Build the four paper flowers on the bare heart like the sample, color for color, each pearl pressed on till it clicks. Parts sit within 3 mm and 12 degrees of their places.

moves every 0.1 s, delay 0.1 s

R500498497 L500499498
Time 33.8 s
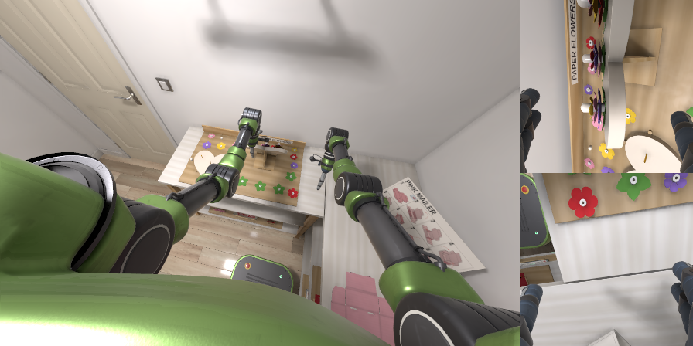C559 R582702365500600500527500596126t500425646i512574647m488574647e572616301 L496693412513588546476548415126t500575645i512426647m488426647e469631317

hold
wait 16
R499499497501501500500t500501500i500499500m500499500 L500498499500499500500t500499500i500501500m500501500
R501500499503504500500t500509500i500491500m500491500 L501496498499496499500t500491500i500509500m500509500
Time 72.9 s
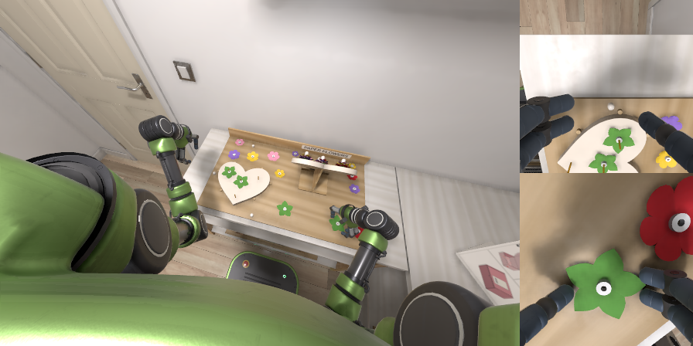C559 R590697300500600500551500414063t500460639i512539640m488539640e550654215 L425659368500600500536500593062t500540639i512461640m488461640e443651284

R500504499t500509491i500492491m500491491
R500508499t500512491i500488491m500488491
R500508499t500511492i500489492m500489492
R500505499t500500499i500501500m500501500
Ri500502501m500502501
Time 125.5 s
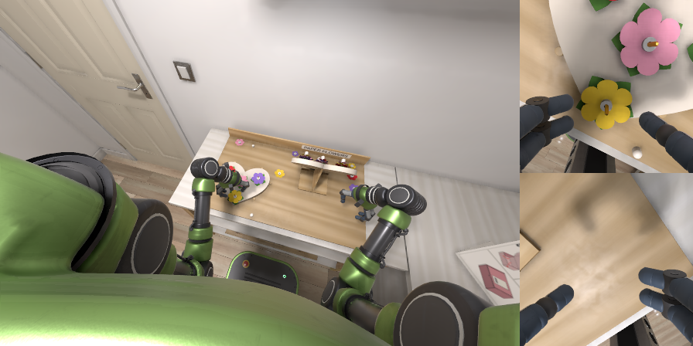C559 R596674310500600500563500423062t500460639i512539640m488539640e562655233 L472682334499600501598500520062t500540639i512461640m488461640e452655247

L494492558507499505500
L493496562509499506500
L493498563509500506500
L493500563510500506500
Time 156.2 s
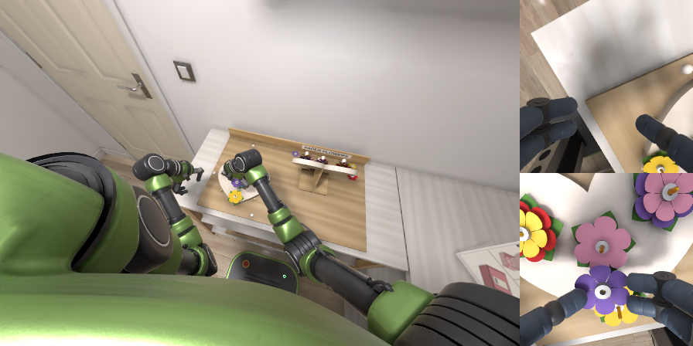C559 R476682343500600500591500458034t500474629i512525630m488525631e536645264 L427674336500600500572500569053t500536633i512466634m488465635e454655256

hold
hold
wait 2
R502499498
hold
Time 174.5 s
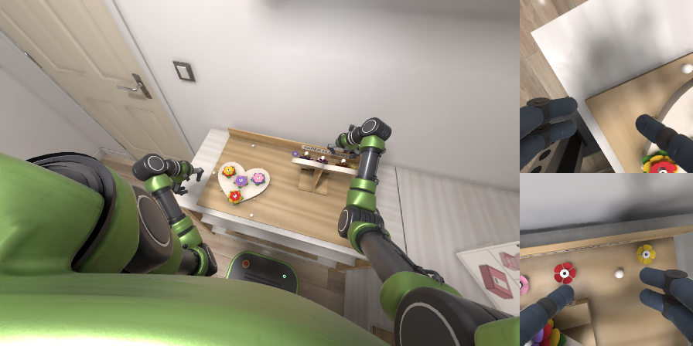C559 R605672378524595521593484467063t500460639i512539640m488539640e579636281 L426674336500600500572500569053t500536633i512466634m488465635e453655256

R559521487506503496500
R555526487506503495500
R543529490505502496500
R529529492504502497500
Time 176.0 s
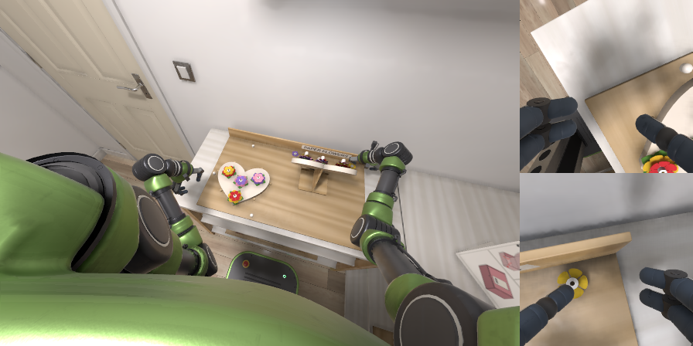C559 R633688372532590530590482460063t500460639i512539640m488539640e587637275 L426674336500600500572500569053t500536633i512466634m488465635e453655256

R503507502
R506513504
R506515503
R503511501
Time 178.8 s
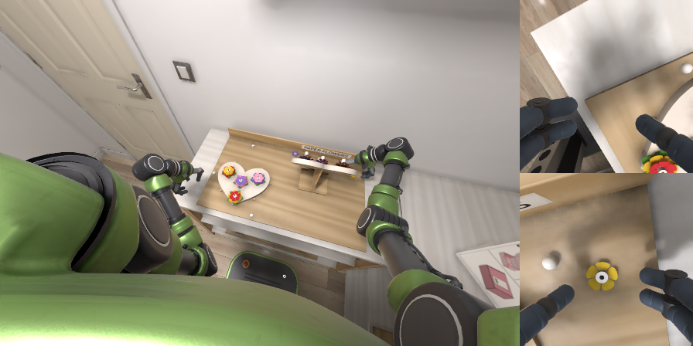C559 R621690363502600501591499459062t500460639i512539640m488539640e591632280 L426674336500600500572500569053t500536633i512466634m488465635e453655256

hold
R500499499
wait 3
R500500499500498500500t500505493i500494493m500491490
R499501499500496500500m500490490
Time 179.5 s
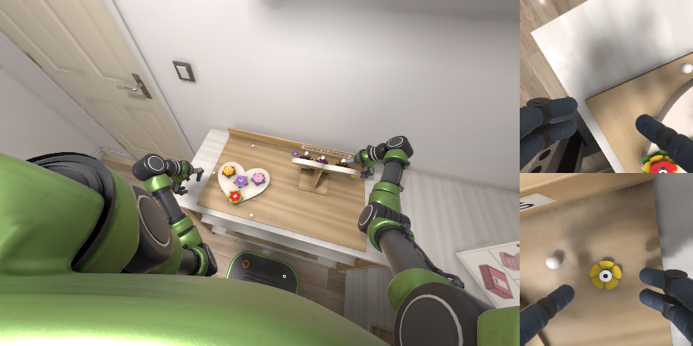C559 R621690363500600500591500458062t500461638i512539640m488539640e592630282 L426674336500600500572500569053t500536633i512466634m488465635e453655256

R499502500500494500500t500505493i500495493m500496493
R499502500500494500500t500504496i500496496m500498498
R499502500500494500500t500500501i500501500
R499502499500494500500t500503499i500498500m500495499
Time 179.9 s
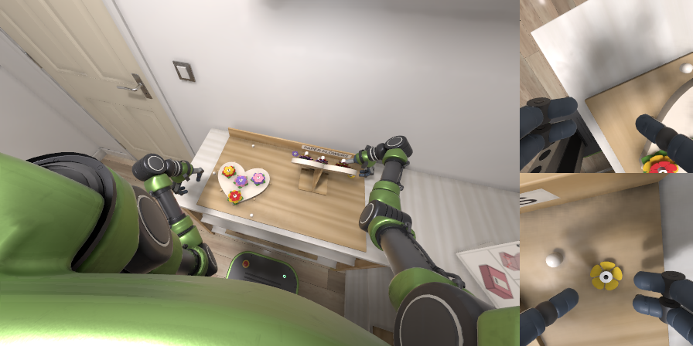C559 R621691364500600500593500464048t500467631i512532632m488531631e593629283 L426674336500600500572500569053t500536633i512466634m488465635e453655256

R499502499501494500500i500497499m500499500
R499503499501495500500i500497499m500498499
R500512499500496500500t500509496i500493497m500494498
R500521499t500501500i500499500m500501501
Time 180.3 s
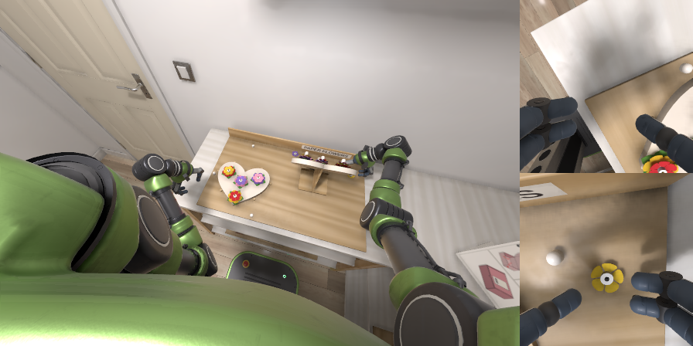C559 R620692364500600500596500471042t500470630i512529631m488528630e593627285 L426674336500600500572500569053t500536633i512466634m488465635e453655256

R500521499m500502501
R500515499
R500507499i500501500m500502500
Rt500499500
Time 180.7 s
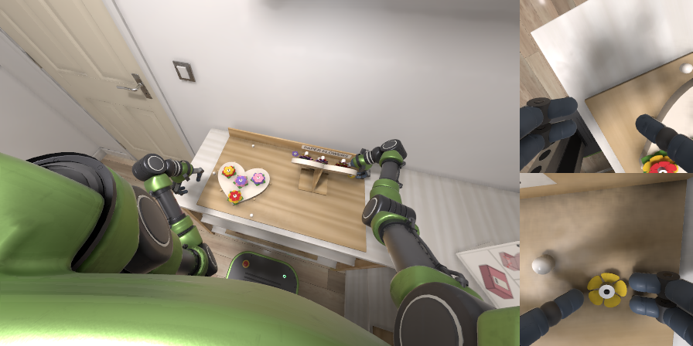C559 R621699364500600500596500472040t500471630i512528631m488528631e594625286 L426674336500600500572500569053t500536633i512466634m488465635e453655256

hold
hold
Rt500499500
Rt500504500i500496500m500496500
Rt500512500i500488500m500488500
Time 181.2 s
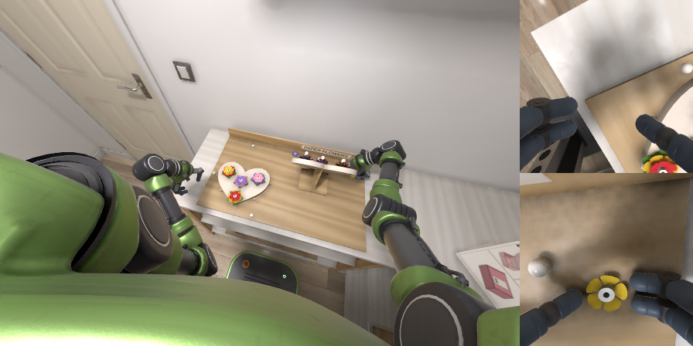C559 R621700364500600500596500472041t500471629i512528631m488528631e594625286 L426674336500600500572500569053t500536633i512466634m488465635e453655256

R499499499i500488500m500488500
Rt500512500i500488500m500488500
Rt500502499i500498499m500498499
Rt500502499i500497499m500498499
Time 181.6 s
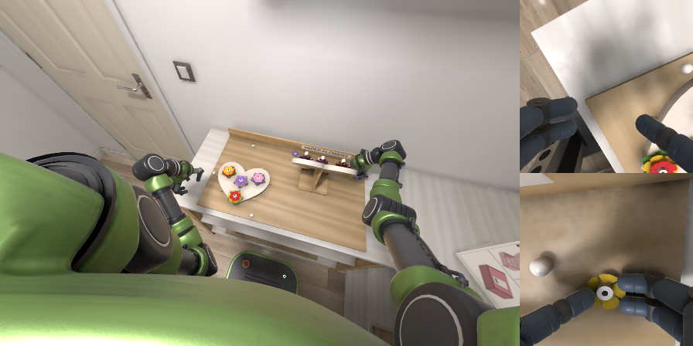C559 R621699364500600500596500472020t500481630i512518632m488518631e594625286 L426674336500600500572500569053t500536633i512466634m488465635e453655256

Rt500503498m500497498
R500498499m500497499
R500496498
R500492498
R499486499
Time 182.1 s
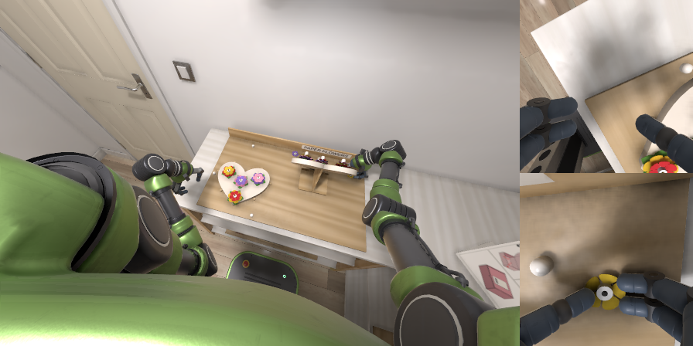C559 R621699364500600500596500472020t500481629i512518631m488518631e594625286 L426674336500600500572500569053t500536633i512466634m488465635e453655256

R495477501
R489469503
R477461508
R466458512
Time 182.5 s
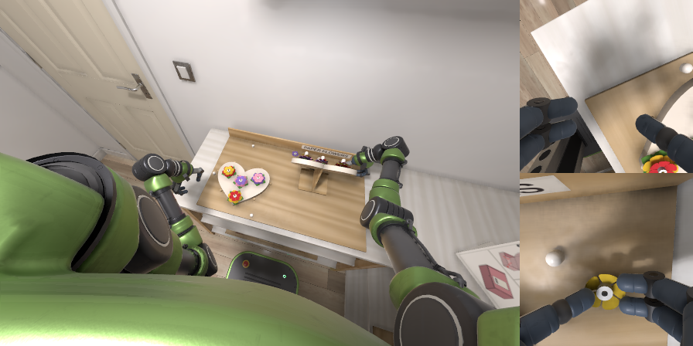C559 R619692364500600500596500472020t500481629i512518631m488518631e592627285 L426674336500600500572500569053t500536633i512466634m488465635e453655256

R455459515499499500500
R449463516
R445469517499498500500
R444474518
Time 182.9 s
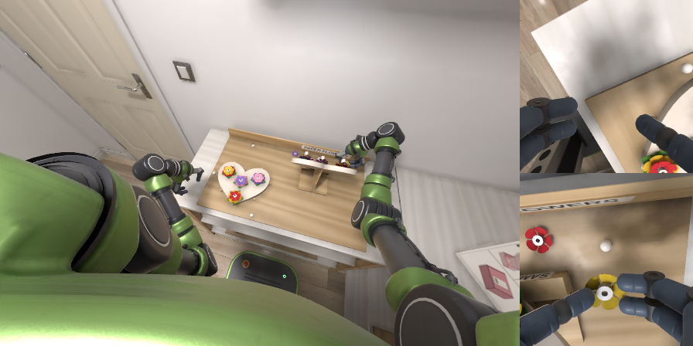C559 R603677370501600499596499473020t500481629i512518631m488518631e584629287 L426674336500600500572500569053t500536633i512466634m488465635e453655256

R442479518
R440483518500499500500
R438488517
R437493515500498499500
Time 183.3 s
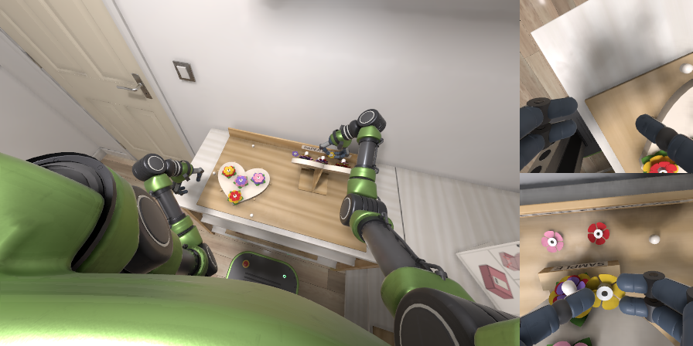C559 R585670376501600499597499474020t500481629i512518631m488518631e577629290 L426674336500600500572500569053t500536633i512466634m488465635e453655256

R437497513
R437500511499499500500
R436503509499499500500
R436505506
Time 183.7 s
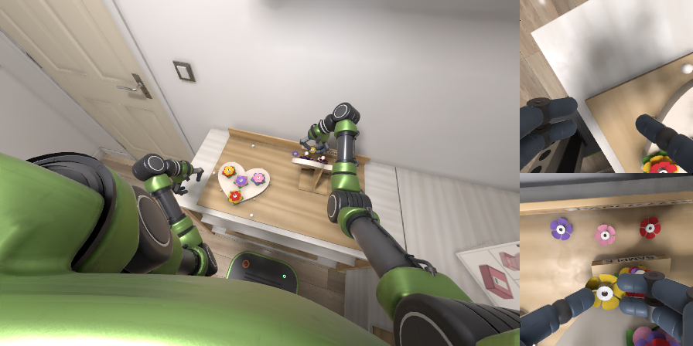C559 R560669381502600498597498476020t500481629i512518631m488518631e565627294 L427674336500600500572500569053t500536633i512466634m488465635e453655256

R436506501499500500500
R436507496
R437508489
R439509482500501500500
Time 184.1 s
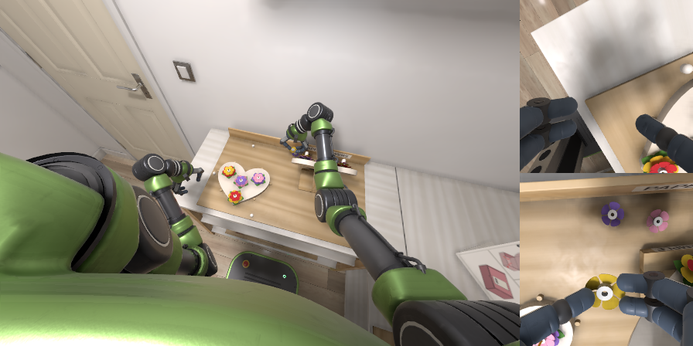C559 R537671382502600496597497476020t500481629i512518631m488518631e555628294 L427674336500600500572500569053t500536633i512466634m488465635e453655256

R444510473500502501500
R447510466501503501500
R452511458501503501500
R456510453502503501500
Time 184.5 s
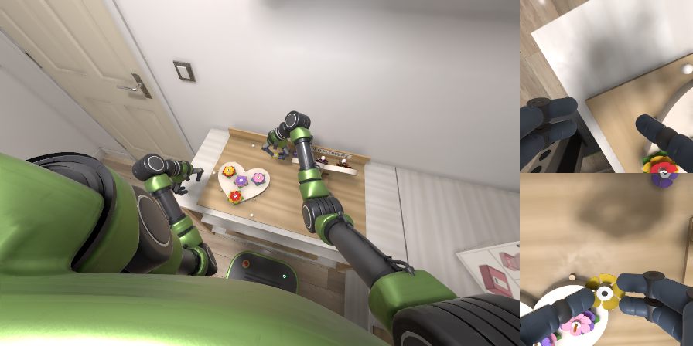C559 R519675374502600496597497474020t500481629i512518631m488518631e549633287 L427674336500600500572500569053t500536633i512466634m488465635e453655256

R461511449502503502500
R465512448502503502500
R472513453502503501500
R479513462501503501500
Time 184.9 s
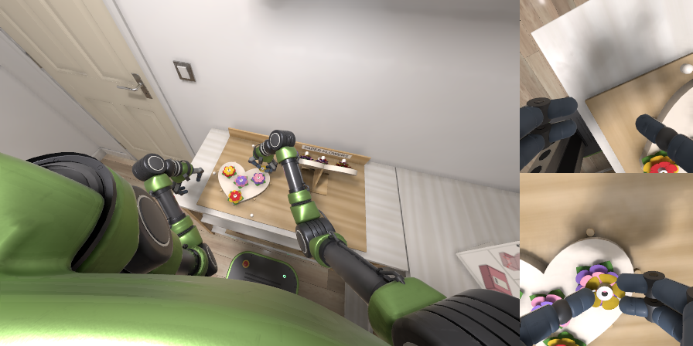C559 R504679358501600499596499470020t500481629i512518631m488518631e545643272 L427674336500600500572500569053t500536633i512466634m488465635e453655256

R489509477
hold
hold
hold
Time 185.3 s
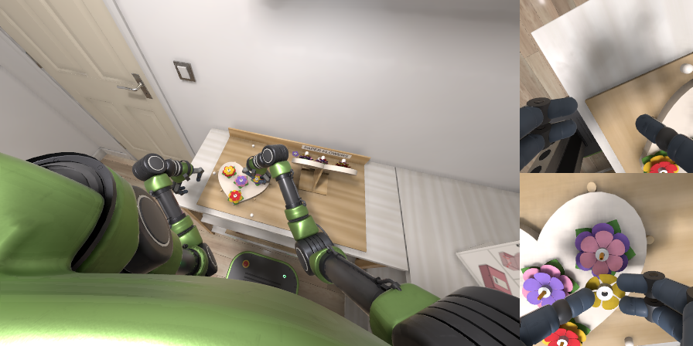C559 R499682348500600500595500468020t500481629i512518631m488518631e545647264 L427674336500600500572500569053t500536633i512466634m488465635e453655256

R500499499
R501500501
R504502511
R507505522
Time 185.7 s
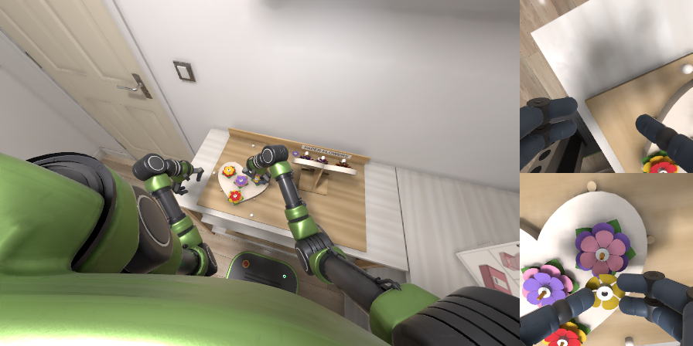C559 R499683348500600500595500468020t500481629i512518631m488518631e545647264 L427674336500600500572500569053t500536633i512466634m488465635e453655256

R507506520
R504507511
R502506502
R501506499501500500500
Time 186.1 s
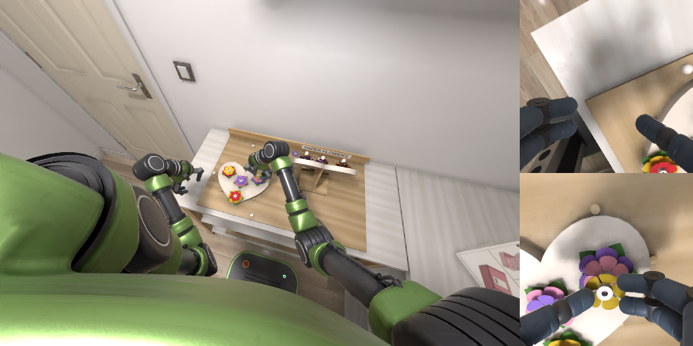C559 R500685354500600499595500468020t500481629i512518631m488518631e545645268 L427674336500600500572500569053t500536633i512466634m488465635e453655256

R501508498
R501511498
R500509499
hold
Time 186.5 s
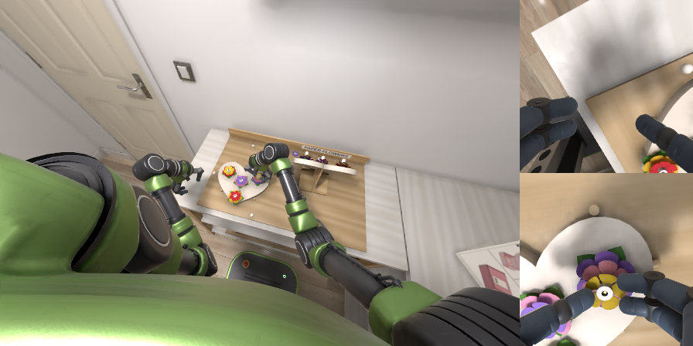C559 R501688355500600500595500468020t500481629i512518631m488518631e545645268 L427674336500600500572500569053t500536633i512466634m488465635e453655256

hold
hold
R500499499t500503499
R499499499t500499500i500500499m500500499
R499497499t500493500i500506499m500506499
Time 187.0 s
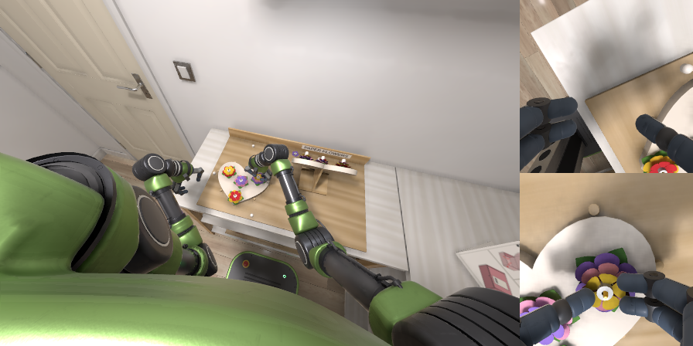C559 R500689355500600500595500468020t500481629i512518631m488518631e545645268 L427674336500600500572500569053t500536633i512466634m488465635e453655256

R499494499t500489500i500510499m500510499
R500485499i500510499m500510500
R502476501m500506500
R509472513500501499500i500503500
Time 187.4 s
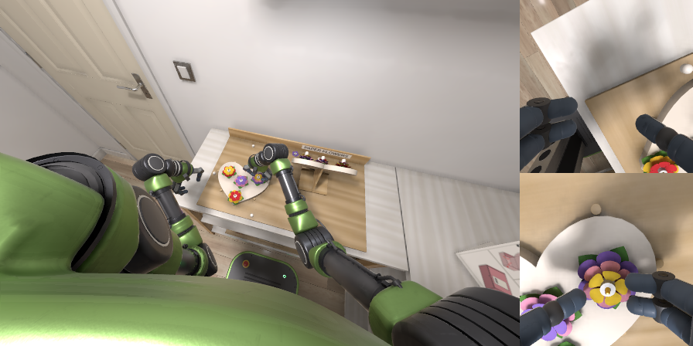C559 R500686355500600500595500468039t500471629i512527630m488528630e545645268 L427674336500600500572500569053t500536633i512466634m488465635e453655256

R518474527500501498500
R528478539499502497500
R535481545500502497500
R542483546500502497500
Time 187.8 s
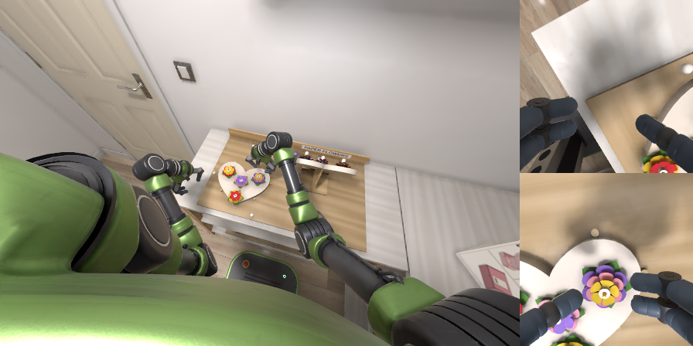C559 R505678363502600500594498467042t500470629i512529630m488529630e545641276 L427674336500600500572500569053t500536633i512466634m488465635e453655256

R546484543501502498500
R551485537501503498500
R555486531502503498500
R559487525502504498500
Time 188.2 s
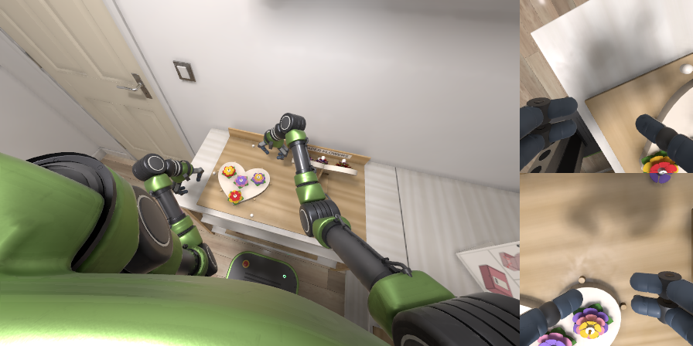C559 R523672380505600500593495464042t500470629i512529630m488529630e550631290 L427674336500600500572500569053t500536633i512466634m488465635e453655256

R562489519503504499500
R564491511503504499500
R565493504504505499500
R565495496504506500500
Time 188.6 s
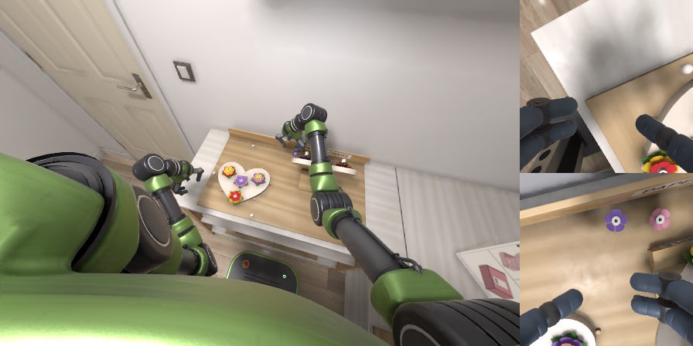C559 R542669386506600502591495460042t500470629i512529630m488529630e557628293 L427674336500600500572500569053t500536633i512466634m488465635e453655256

R565499490504506500500
R565503485503507500500
R564507482502508501500
R563512481501509501500
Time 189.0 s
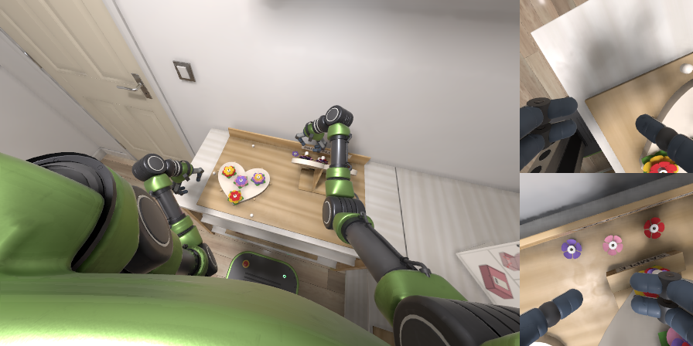C559 R565669384506600506588497453042t500470629i512529630m488529630e566632289 L426674336500600500572500569053t500536633i512466634m488465635e453655256

R561515482501509502500
R560520484499509502500
R559524486498509503500
R558529488497510503500
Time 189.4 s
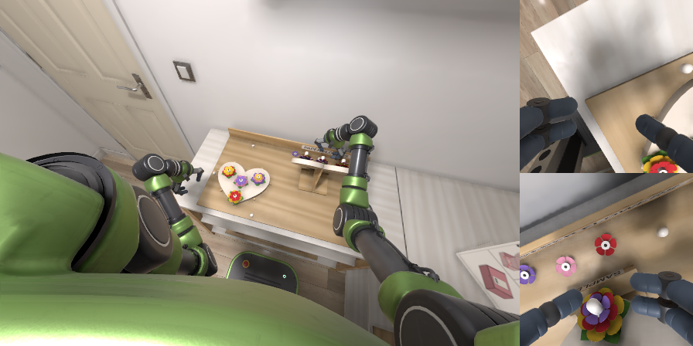C559 R586674379505600506582500443042t500470629i512529630m488529630e575635283 L426674336500600500572500569053t500536633i512466634m488465635e453655256

R555532491496510503500
R544533493496508503500
R531530495497506502500
R516520497
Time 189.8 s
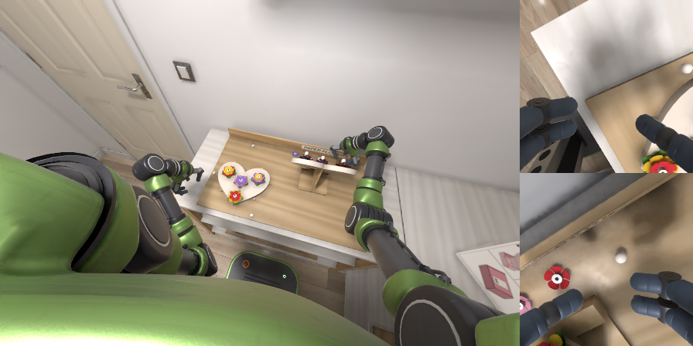C559 R606685375501600501575500434042t500470629i512529630m488529630e584632284 L426674336500600500572500569053t500536633i512466634m488465635e453655256

R507509498
hold
hold
hold
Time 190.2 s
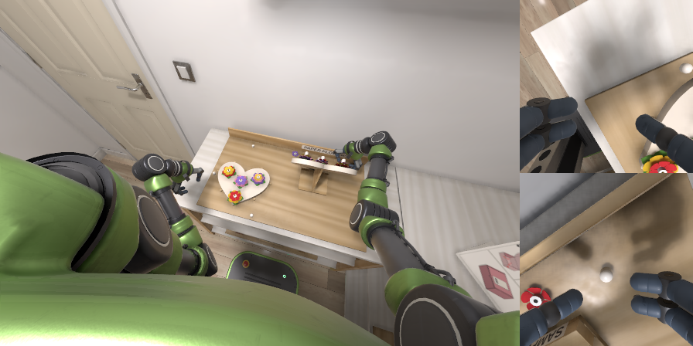C559 R610690375500600500574500432042t500470629i512529630m488529630e586631284 L426674336500600500572500569053t500536633i512466634m488465635e453655256

R499501500t500505500i500495500m500495500
R500503500
R500504500t500505500i500495500m500495500
R500506500t500504500i500495500m500495500
R500513500i500499500m500499500
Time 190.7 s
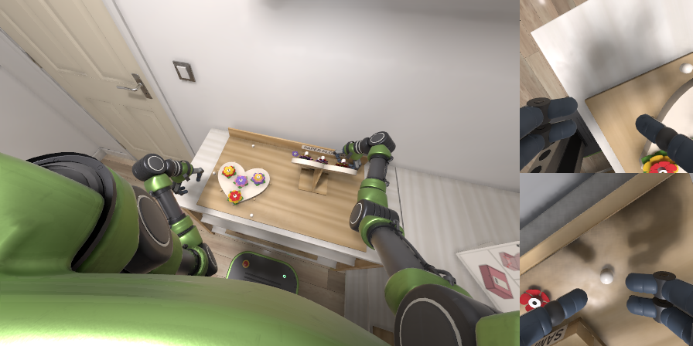C559 R610691375500600500574500432033t500475629i512525630m488525630e586630285 L426674336500600500572500569053t500536633i512466634m488465635e453655256

R500521499t500506497i500496498m500496498
R499521498t500502500i500499500m500499500
R500516499t500504498i500496499m500496499
R500508499t500498502i500500501m500500501
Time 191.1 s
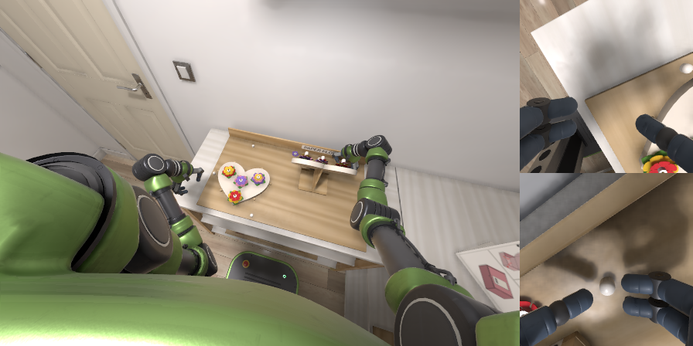C559 R610698375500600500574500432024t500480628i512521630m488521630e586629286 L426674336500600500572500569053t500536633i512466634m488465635e453655256

hold
hold
hold
Rt500504500i500495500m500496500
R499499499
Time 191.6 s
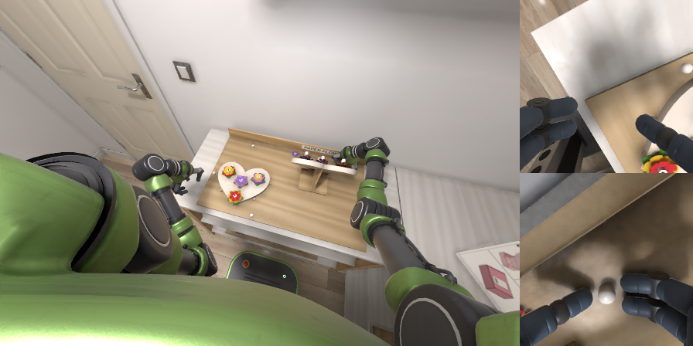C559 R610700375500600500574500432025t500479629i512521630m488521630e587629286 L426674336500600500572500569053t500536633i512466634m488465635e453655256

Rt500505500m500495500
Rt500505500i500495500m500496500
Rt500505500i500495500m500496500
Rt500505500m500496500
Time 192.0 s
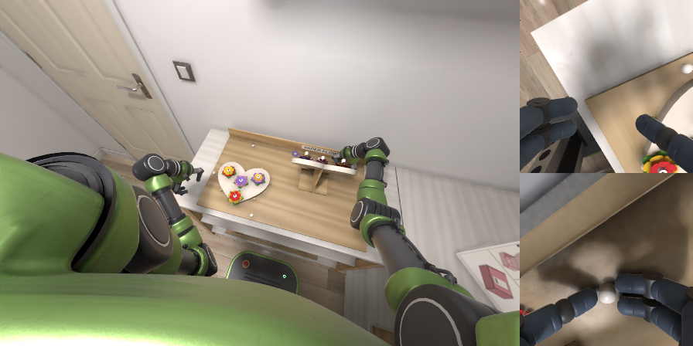C559 R610700375500600500574500432013t500485629i512514630m488515630e586629286 L426674336500600500572500569053t500536633i512466634m488465635e453655256

Rt500505500i500495500m500496500
Rt500499500i500501500m500496500
Rt500501500i500499500m500500501
Rt500503498i500498499m500499499
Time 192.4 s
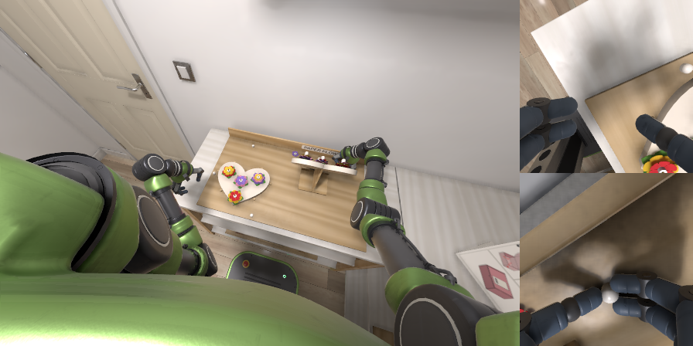C559 R610699375500600500574500432007t500488630i512512631m488512631e586629286 L426674336500600500572500569053t500536633i512466634m488465635e453655256

Rm500500499
Rm500499499
R500498499t500502499
R500496499
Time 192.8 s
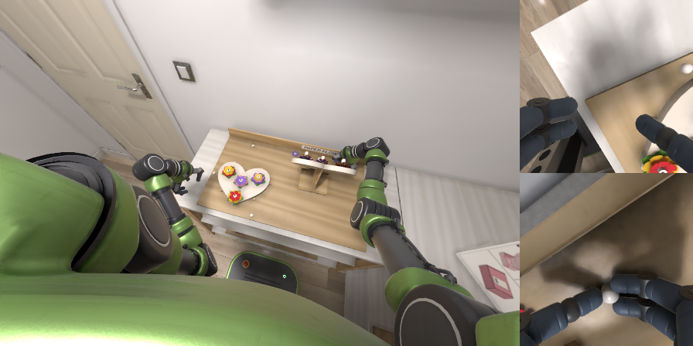C559 R610700375500600500574500432007t500489629i512512631m488512630e586629286 L426674336500600500572500569053t500536633i512466634m488465635e453655256

R500493499
R500490499
R497483499
R493474499501499500500
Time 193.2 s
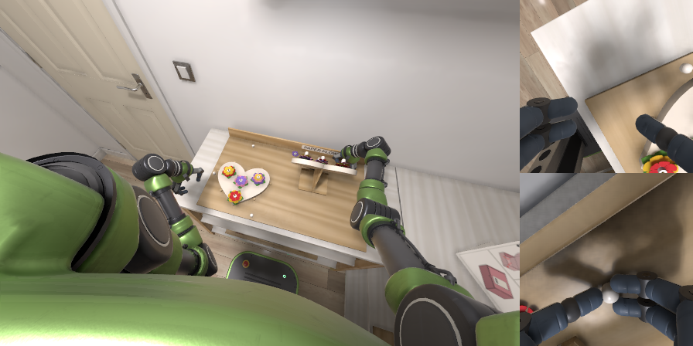C559 R610698375500600500574500432007t500489629i512512631m488512630e586630285 L426674336500600500572500569053t500536633i512466634m488465635e453655256

R482465500501498499500
R469458501502497498500
R457457503502496498500
R450459505503495498500
